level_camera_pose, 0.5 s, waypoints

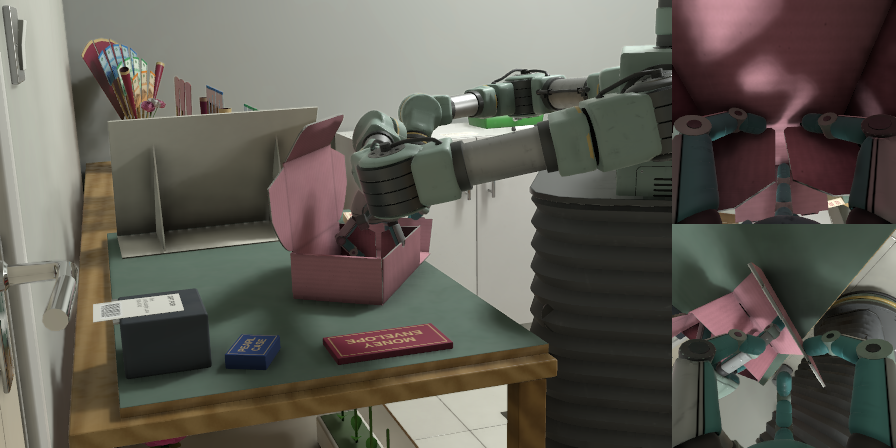R 113 369 1583, -21 81 -55, 95 30 8, 45, tips 0 -31 133, 26 15 132, -26 15 132. L 58 420 1498, -4 98 20, -99 0 -17, 74, tips 0 30 133, 25 -15 130, -66 -38 147. Base. Camera 439, -1 23 97, 100 4 0
R528592646479581445595530508045t500500500i500500500m500500500 L515605625496598520401500483074t500500500i500500500m500500500 B500500500

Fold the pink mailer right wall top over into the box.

R527591643481582447595528509043i497498499 L515608625495599515401498483076t500501500i502500503m497501500
